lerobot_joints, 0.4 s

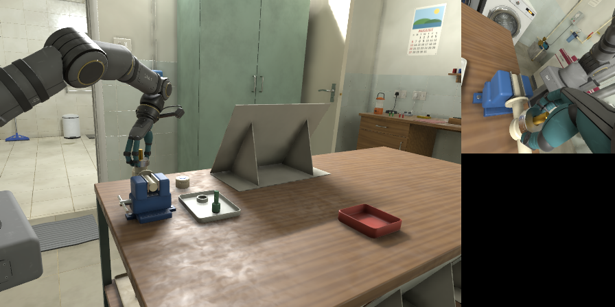R joints 9 53 46 68 -31 110 -172, 458 93 118, 0 1 -100, -89 -46 0, 36, tips 13 16 104, 21 65 105, 4 65 105. Torso joints 469. Base. Camera 92 -649 350, 66 71 -25, 74 -68 4
{"j1.pos": 9.1, "j2.pos": 52.9, "j3.pos": 46.2, "j4.pos": 67.9, "j5.pos": -31.4, "j6.pos": 109.9, "j7.pos": -171.9, "grip.pos": 45, "thumb_x.pos": 12.8, "thumb_y.pos": 15.9, "thumb_z.pos": 104.3, "index_x.pos": 20.6, "index_y.pos": 64.8, "index_z.pos": 105.0, "middle_x.pos": 4.4, "middle_y.pos": 64.7, "middle_z.pos": 104.9, "t1.pos": 468.9, "forward.pos": 0.0, "left.pos": 0.0, "turn_left.pos": 0.0}

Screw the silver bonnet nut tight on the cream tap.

{"j1.pos": 17.1, "j2.pos": 51.4, "j3.pos": 43.6, "j4.pos": 68.7, "j5.pos": -10.1, "j6.pos": 100.4, "j7.pos": -139.6, "grip.pos": 26, "thumb_x.pos": 15.8, "thumb_y.pos": 45.9, "thumb_z.pos": 94.2, "index_x.pos": 18.2, "index_y.pos": 49.0, "index_z.pos": 102.0, "middle_x.pos": 4.6, "middle_y.pos": 48.1, "middle_z.pos": 99.9, "t1.pos": 469.0, "forward.pos": 0.0, "left.pos": 0.0, "turn_left.pos": 0.0}
